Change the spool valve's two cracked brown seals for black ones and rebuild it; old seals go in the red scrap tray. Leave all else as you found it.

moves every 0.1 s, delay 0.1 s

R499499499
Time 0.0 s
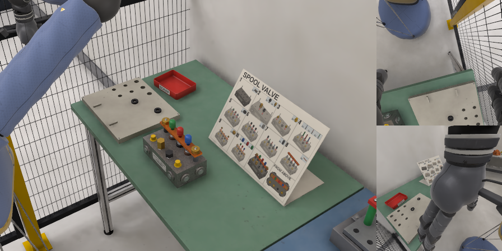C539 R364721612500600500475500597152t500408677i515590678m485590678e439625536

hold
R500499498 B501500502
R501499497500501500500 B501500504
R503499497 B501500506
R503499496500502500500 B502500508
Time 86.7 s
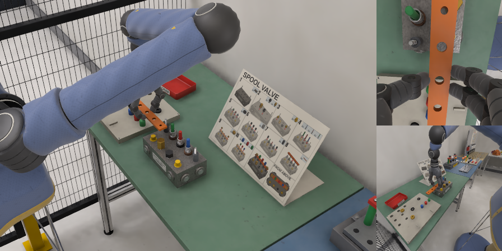C539 R456761599500600500417500444026t500475676i515524677m485524678e510633520

R456514533e484512551
R457514532e483513549
R457514532e481514548
R457515532e478514547
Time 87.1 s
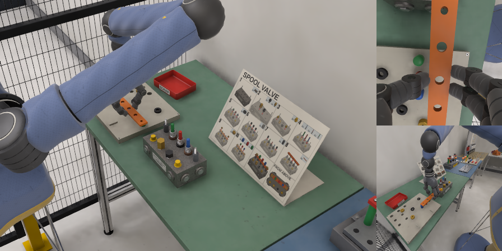C539 R438768613500600499417500444026t500475676i515524677m485524678e501637543

R457514532e476514546
R460513530e477516542
R463512527e479514536
R473509520e483511526
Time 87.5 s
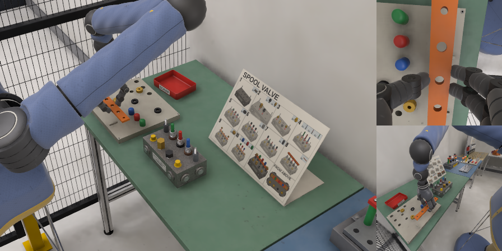C539 R420775627500600499417500444026t500475676i515524677m485524678e490643563

R482504513e490507515
R491501505
R497499501
hold
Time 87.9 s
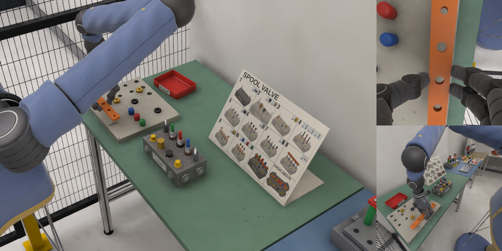C539 R414777632500600500417500444026t500475676i515524677m485524678e486644567

hold
R499505501
R499512501
R498517500
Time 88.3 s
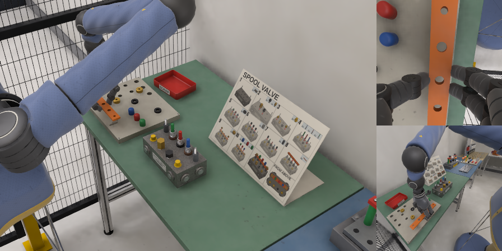C539 R414779632500600500417500444026t500475676i515524677m485524678e487646568

R498520499
R499516500
R499510500t500513496i500489497m500489497
Rt500504499i500496499m500496499
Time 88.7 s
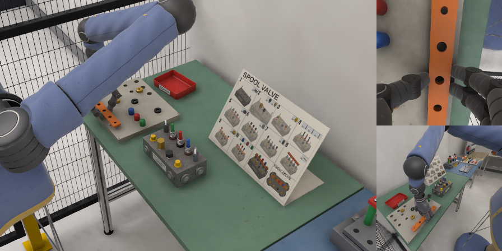C539 R414786632500600500417500444026t500475676i515524677m485524678e487652570

Rt500499500i500501500m500501500
R499500500t500498500i500502500m500502500
Rt500497500i500504500m500504500
hold
hold
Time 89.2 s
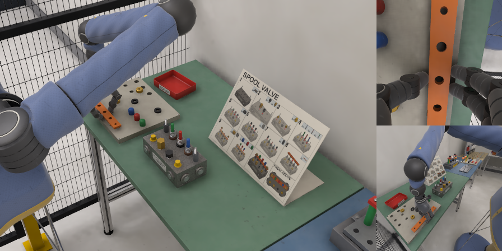C539 R414787632500600500417500444033t500472676i515527677m485528677e487652570

Ri500502500m500502500
Ri500502500
Rt500499499m500502500
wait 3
R499492500t500500501i500502501m500502501
R499484499e500488495
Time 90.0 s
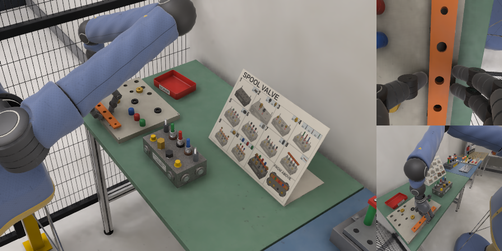C539 R414786632500600500417500444036t500471675i515529677m485529678e487651569

R504473496t500499501e503480488
R510467491t500502501i500497500m500496500e508478480
R524471483t500503501i500495500m500495500e519481468
R536480474m500495500e526488460
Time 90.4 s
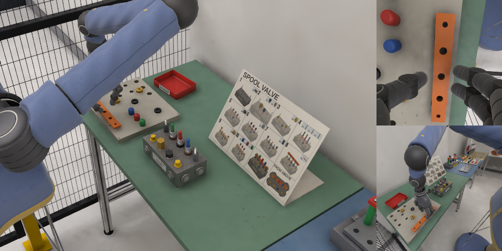C539 R420774628500600501417501444033t500472677i515528678m485528678e491642561

R542483471t500503499m500498499e529489454
R543484470t500510497i500493498m500493498e527489452
R541483470t500501500i500499500m500499500e524489452
R540483471t500498501e522491452
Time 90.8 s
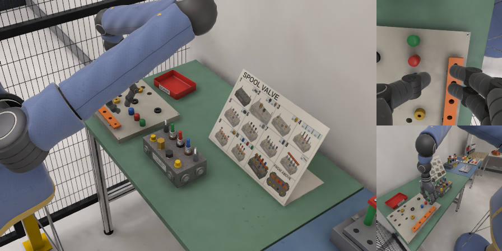C539 R439768615500600501417500444021t500479675i515522677m485522677e503637540

R541483471e520491450
R542484470e518492449
R542485470e516494449
R542487470e515497450
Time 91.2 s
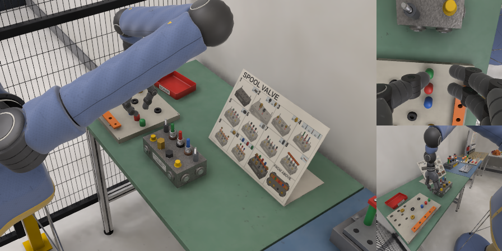C539 R457761601500600501417500444027t500474677i515524678m485524678e511633517

R542489470e513499450
R542490471e511500451
R539492472e509502455
R535493475e507502460
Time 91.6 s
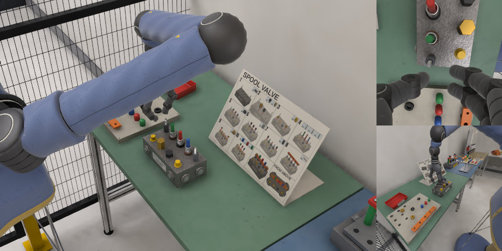C539 R476757588499600501417500444028t500474677i515524678m485524678e516632495

R525495482
R516496488
R507497495
hold
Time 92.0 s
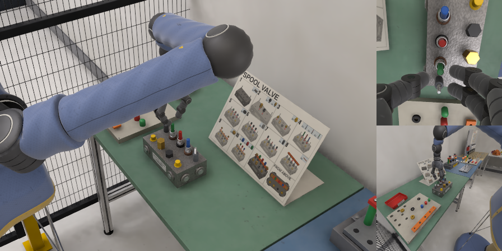C539 R484756583499600500417500444028t500474677i515524678m485524678e517633486

hold
hold
R499504499
R499511499
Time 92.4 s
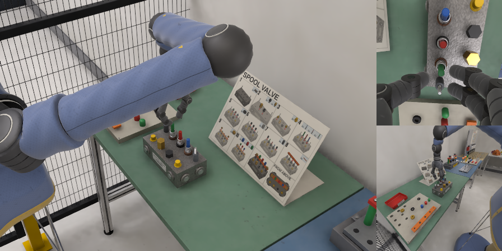C539 R485757582500600500417500444028t500474677i515524678m485524678e517633486

R499518500
R499523501e506514506
R498525500e506515506
R498523500e506515504
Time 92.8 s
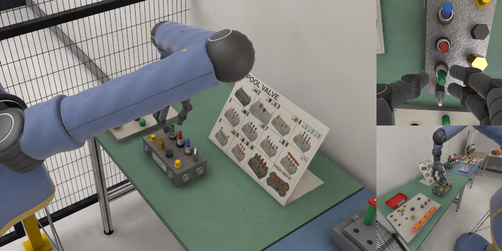C539 R485766583500600500417500444028t500474677i515524678m485524678e519638489

R498518500
R499511500
R498505500
hold
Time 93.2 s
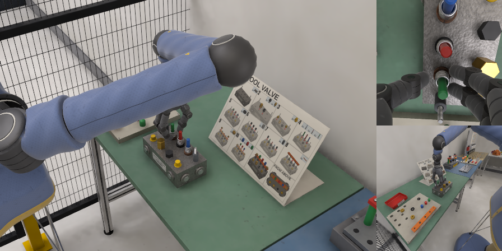C539 R485772582500600500417500444028t500474677i515524678m485524678e521642491

hold
Rt500504500i500496500m500496500
Rt500505500
Rt500505500i500495500m500495500
Rt500505500i500495500m500495500
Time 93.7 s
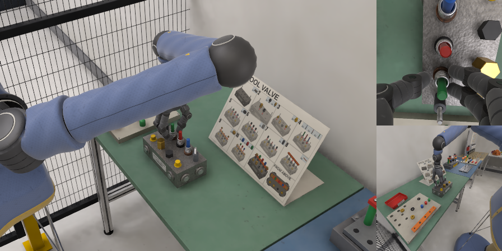C539 R485772582500600500417500444021t500478677i515521678m485521678e521642491

Rt500505500i500495500m500495500
Rt500505500i500495500m500495500
Rt500501500i500499500m500499500
Rt500504498i500498499m500497499
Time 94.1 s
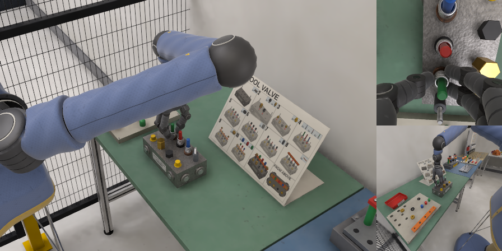C539 R485772582500600500417500444014t500481677i515517678m485518679e521642491

Rt500508497i500495498m500495498
Rt500510496i500493497m500492497
R499498500
R499495500t500509497i500493498m500491497
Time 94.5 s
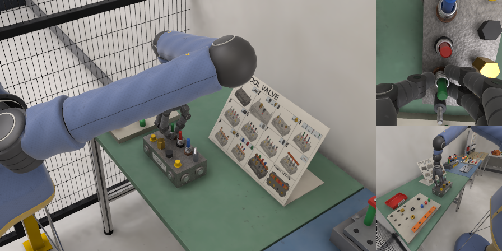C539 R485772582500600500417500444011t500483676i515516677m485517678e521642491

R498490500
R498482500
R498475500t500509496
R499472500e494485492
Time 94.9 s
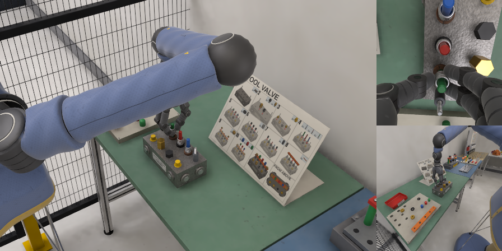C539 R485766582500600500417500444011t500483677i515516678m485517678e520639489

R499472500e494484492
R499477500
R498483500
R499491501
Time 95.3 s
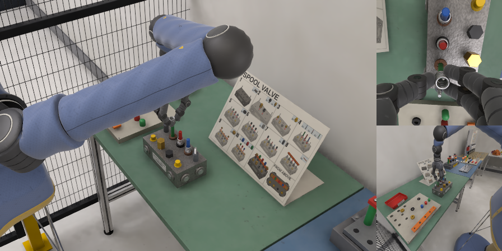C539 R484756582500600500417500444011t500483676i515516678m485517678e517633486

R499496501
hold
hold
R494498505
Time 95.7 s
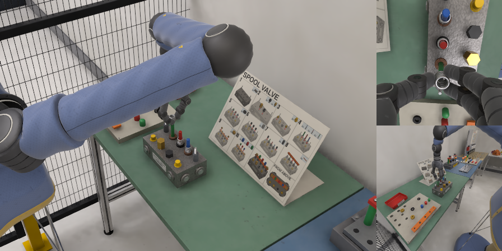C539 R485756583500600500417500444011t500483676i515516678m485517678e517633486

R488498512
R481500522
R474502531e494498538
R469505537e492499546
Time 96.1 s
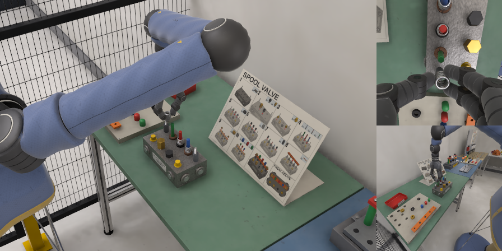C539 R478756591500600500417500444011t500483676i515516678m485517678e515632498

R466507539e491504548
R465509540e490507549
R466510540e489508548
R467510539e487509548
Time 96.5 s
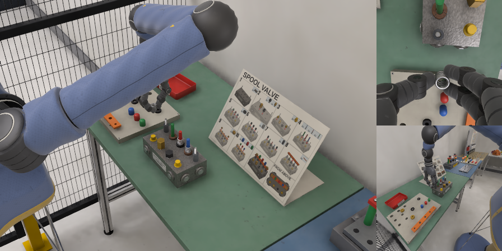C539 R463760609500600499417500444011t500483676i515516678m485517678e510633521

R466510540e485511548
R465511540e483512547
R466511540e481512546
R466510540e480512544
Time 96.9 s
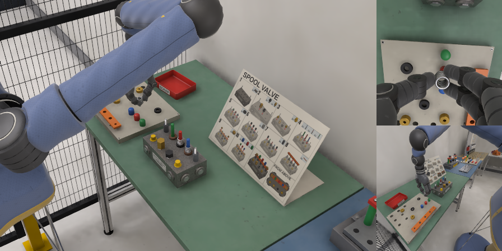C539 R449766626500600499417500444011t500483676i515516678m485517678e501637542

R466510540e479513543
R466511540e477514542
R466511540e475514541
R467510539e473514540
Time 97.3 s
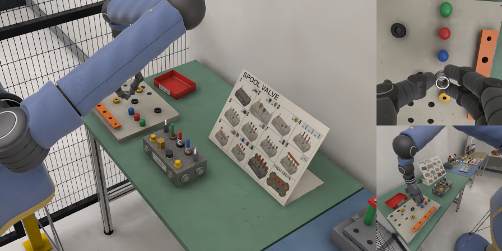C539 R435771644500600499417500444011t500483676i515516678m485517678e490642561

R467510539e472514538
R469510537e472514535
R472508532
R479505524
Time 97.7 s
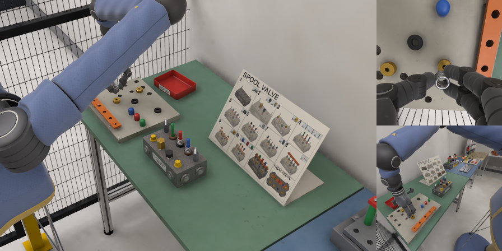C539 R422775660500600499417500444011t500483676i515516678m485517678e477647577

R487503515
R494501506
hold
R499499499
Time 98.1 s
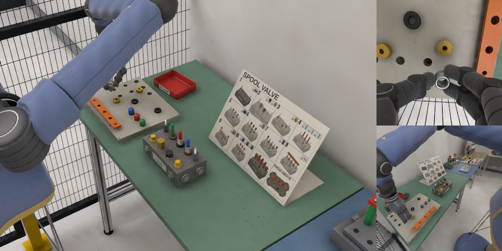C539 R419777664500600500417500444011t500483676i515516678m485517678e474648580

hold
R499500500
R499505500
R499511500
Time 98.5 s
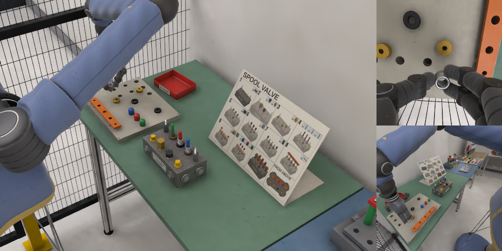C539 R419778664500600500417500444011t500483676i515516678m485517678e474649581

R499517500
R499519500
R498516500t500508497m500490496
R499510500t500506498i500495498m500493497
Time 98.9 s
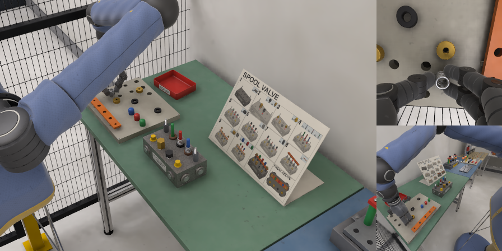C539 R419785664500600500417500444011t500483676i515516678m485517678e475654582

R499504499t500502499i500498499m500498499
Rt500499500i500501500m500501500
Rt500498500i500503500m500503500
Rt500497500i500504500m500504500
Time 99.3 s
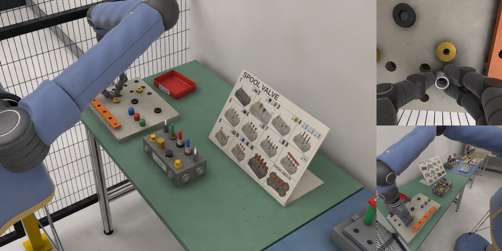C539 R419787664500600500417500444014t500481677i515517678m485519678e475655582

Ri500504500
Rt500498500
Rt500498500i500502500
hold
hold
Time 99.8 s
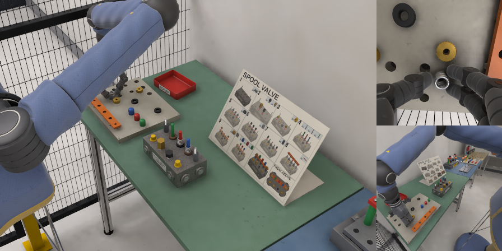C539 R419787664500600500417500444021t500477677i515521678m485522678e475655582

Rt500499500
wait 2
R499492500t500498500i500502500m500501500
R499484499e499489497
R502474495
R507469489t500498500i500502500m500502500
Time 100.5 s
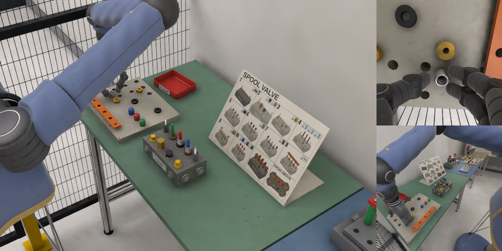C539 R419782664500600500417500444024t500476677i515523678m485522678e475650581

R518474477m500502500
R527484465
R532489459e532489463
R532490458e530488461
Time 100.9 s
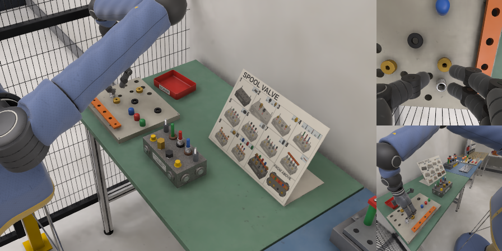C539 R428773652500600501417501444027t500474677i515524678m485524678e486644567

R531489459e529490460
R530489459e528492459
R531489459e526492458
R531490459e525494457
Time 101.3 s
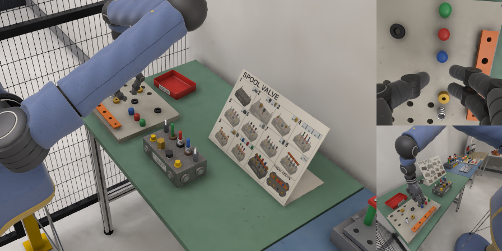C539 R442769634500600501417501444028t500474677i515524678m485524678e499639548

R531490459e523493455
R531489459e521493454
R531489460e519494453
R530489460e518495452
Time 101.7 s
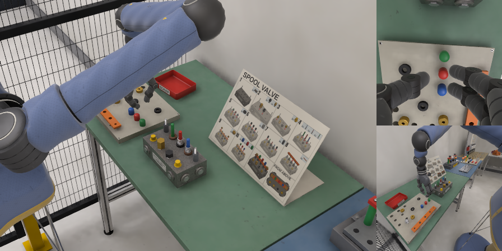C539 R456765616500600501417501444028t500474677i515524678m485524678e508635527

R530489460e516496451
R531489460e514496450
R531490459e513498448
R531489459e511498448
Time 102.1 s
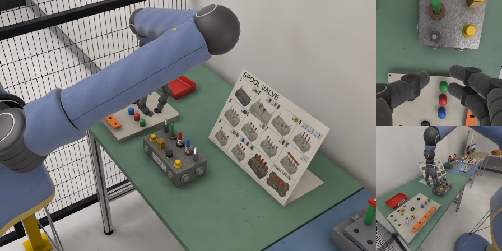C539 R470760598500600501417500444028t500474677i515524678m485524678e515633505

R531490459e509500448
R531492459e507502448
R530494459e505504449
R530495460
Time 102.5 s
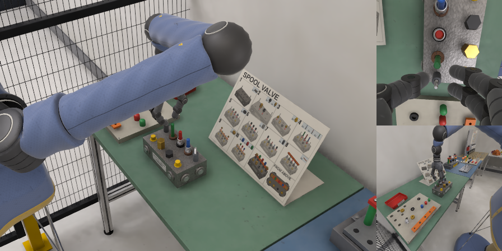C539 R484757580500600501417500444028t500474677i515524678m485524678e518633481

R529496462
R525497467
R518497476e500505470
R511498484e499502482
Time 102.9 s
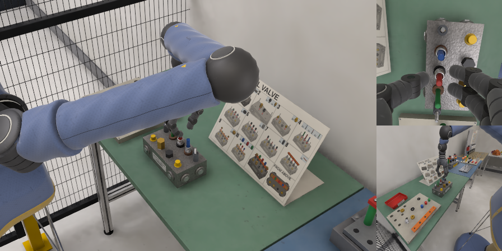C539 R496756565499600501417500444028t500474677i515524678m485524678e519637463

R504498493
hold
hold
R499504501
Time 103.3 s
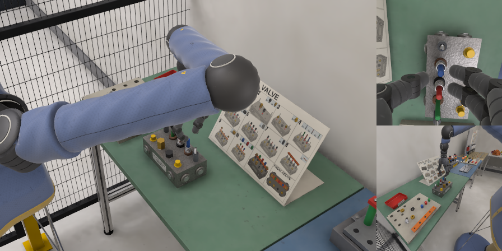C539 R498756562500600500417500444028t500474677i515524678m485524678e518637461

R499510500500499499500
R499518500
R498523500
R499525500e506515504
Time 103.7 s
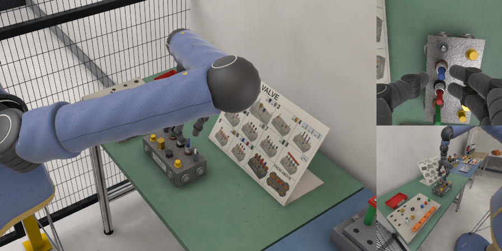C539 R499762562500600500418500443028t500474677i515524678m485524678e520641463

R498524500e505513504
R498517501
R498510500
R499504500
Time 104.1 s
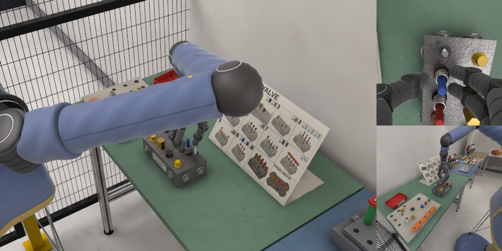C539 R498772562500600500418500443028t500474677i515524678m485524678e522644465

hold
hold
Rt500504500i500496500m500496500
Rt500505500m500495500
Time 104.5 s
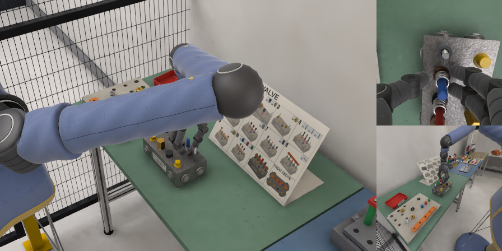C539 R499772562500600500418500443027t500475677i515524678m485524678e522645465

Rt500505500i500496500m500495500
Rt500505500i500496500m500495500
Rt500505500i500496500m500495500
Rt500505500i500496500m500495500
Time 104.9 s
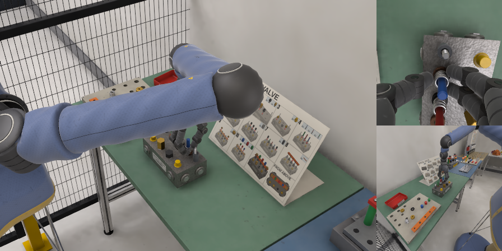C539 R499772562500600500418500443015t500481677i515519678m485518678e522645465

Rt500500499i500495500m500499500
Rt500502499i500499500m500497499
Rt500506498i500497499m500495498
Rt500510497i500496498m500493497
Rt500508497i500496498m500494498
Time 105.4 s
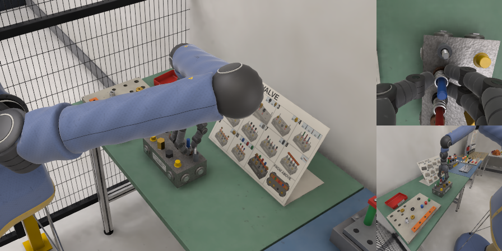C539 R499772562500600500418500443012t500482677i515517678m485517678e522645465

R498495500i500496498m500493497
R498490500
R499482500t500507498
R499476500i500496499m500493498
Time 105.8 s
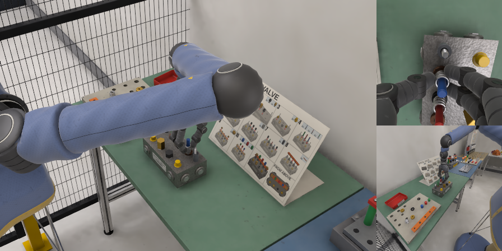C539 R498770562500600500418500443011t500483676i515516677m485517678e521643464

R498472500e494487493
R498471500e494486494
R498476501i500495498m500492497e496490495
R499484501t500508497
